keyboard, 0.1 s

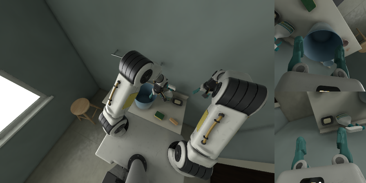R 458 576 331, 0 100 0, -91 0 41, 72. L 148 643 353, -1 100 0, -99 -1 -13, 72. Camera 1815, 0 85 53, 100 0 0

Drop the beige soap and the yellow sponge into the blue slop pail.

L> d8 f8 s3 q4
